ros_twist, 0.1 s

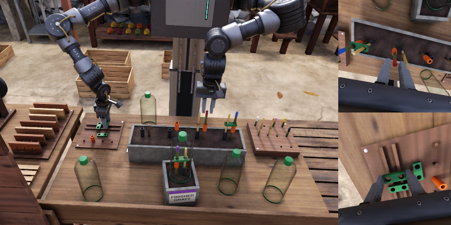R 384 -372 826, 0 0 -100, 100 6 0, 49. L 492 108 1044, 1 0 -100, 7 -100 0, 20. Base. Camera 1316 35 1689, -77 -8 -63, -11 99 2

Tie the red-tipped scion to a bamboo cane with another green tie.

right_twist: {linear: {x: 0.024, y: 0.067, z: 0.180}, angular: {x: 0.01, y: -0.01, z: -0.31}}
right_gripper: {position: 0.043}
left_twist: {linear: {x: -0.010, y: 0.018, z: 0.126}, angular: {x: 0.00, y: 0.00, z: 0.00}}
left_gripper: {position: 0.020}
cmd_vel: {linear: {x: 0.000, y: 0.000}, angular: {z: 0.00}}
